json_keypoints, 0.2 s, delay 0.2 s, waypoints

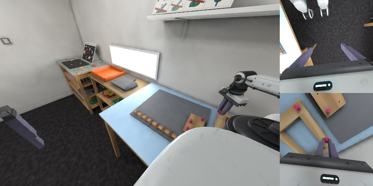R 58 -753 894, -3 -9 -100, 77 -64 4, 17. L 426 113 1088, 0 0 -100, 0 100 0, 128. Base. Head -45 35. Camera 132 -62 1352, 58 -58 -57, -71 -71 0
{"right": {"points": [60.6, -741.6, 1013.1, 43.5, -741.3, 892.9, 71.7, -764.6, 894.4]}, "left": {"points": [425.7, 112.9, 1207.8, 425.9, 186.8, 1087.7, 425.9, 38.8, 1087.8]}, "base": [0.0, 0.0, 0.000], "head": [-0.784, 0.611]}

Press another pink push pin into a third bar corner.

{"right": {"points": [44.9, -794.2, 1010.4, 34.7, -813.1, 891.9, 54.3, -817.0, 892.5]}, "left": {"points": [425.7, 113.0, 1207.5, 425.9, 187.0, 1087.5, 425.9, 39.0, 1087.5]}, "base": [-0.5, 0.0, 0.000], "head": [-0.769, 0.612]}
